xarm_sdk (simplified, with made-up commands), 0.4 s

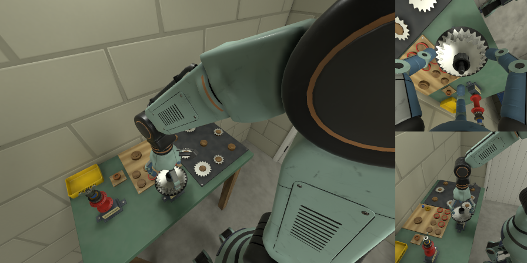R 321 88 152, 1 0 -100, -44 90 -1, 94, tips 0 -55 146, 47 27 147, -48 27 146. Base. Camera 40 163 645, 57 -40 -71, -58 -82 0
arm.set_servo_cartesian([321.3, 87.6, 152.0, -179.7, 0.2, -153.7])
arm.set_gripper_position(560)
arm.move_thumb(0.0, -55.4, 146.0)
arm.move_index(47.0, 27.1, 146.7)
arm.move_middle(-47.8, 26.9, 146.2)
base.move(0.0, 0.0, 0.0)

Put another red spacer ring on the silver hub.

arm.set_servo_cartesian([360.4, 87.4, 180.9, -179.8, -0.1, -145.5])
arm.set_gripper_position(343)
arm.move_thumb(0.0, -36.4, 138.4)
arm.move_index(29.8, 17.2, 135.7)
arm.move_middle(-30.0, 17.4, 136.2)
